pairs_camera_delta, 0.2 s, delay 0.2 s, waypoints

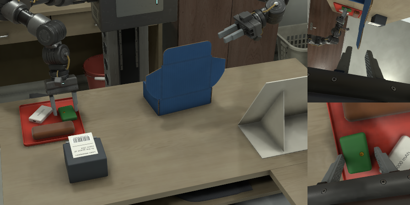R -321 27 1809, 10 94 33, -93 20 -29, 65. L 249 -231 1754, -88 46 -13, 38 51 -77, 30. Base. Camera 1045, 0 -83 -55

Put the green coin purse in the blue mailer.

R: position x=-2 y=+6 z=+3 rotation rx=+0.0 ry=+0.0 rz=+0.1 | L: position x=+0 y=+0 z=+0 rotation rx=-0.1 ry=+0.6 rz=-0.2 | base forward=+0 left=+0 turn_left=+0.0
